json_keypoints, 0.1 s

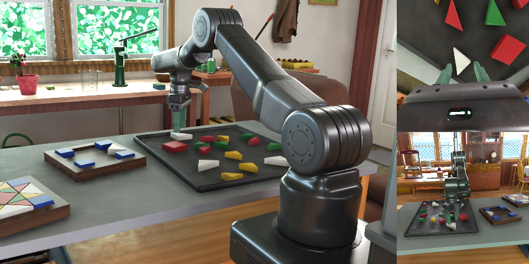R 799 -77 915, 0 0 -100, -71 70 0, 53. Base. Camera -445 547 1278, 84 -47 -26, -48 -87 2
{"arm": {"points": [798.6, -76.8, 1034.8, 824.6, -102.8, 914.9, 772.7, -51.3, 914.7]}, "base": [0.0, 0.0, 0.000]}

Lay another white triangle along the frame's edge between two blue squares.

{"arm": {"points": [798.4, -76.8, 1031.3, 824.4, -102.8, 911.4, 772.5, -51.3, 911.3]}}
